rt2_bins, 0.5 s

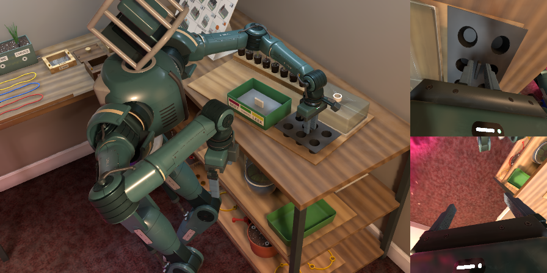R 344 -234 301, 0 0 -100, 0 100 0, 110. L 515 275 68, 0 0 -100, -53 -85 0, 25. Base. Camera 617 -1012 1191, -27 69 -67, 95 31 -7

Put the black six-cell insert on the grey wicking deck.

0 128 128 128 128 128 128 0 128 128 126 128 128 128 238 128 128 128
